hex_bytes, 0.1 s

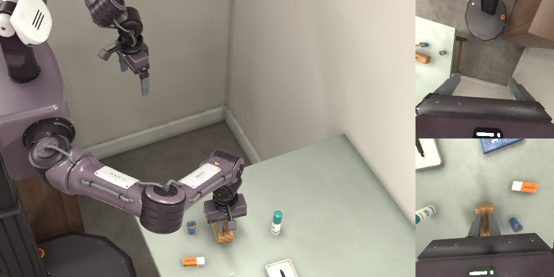R 66 1593 1031, 1 100 1, -97 1 -25, 16. L -196 1340 1372, 0 100 0, -56 0 83, 110. Camera 1652, 1 76 65, 100 -1 0

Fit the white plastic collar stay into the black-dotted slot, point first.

7FB8037D48088087FFCF1800800800800800800000
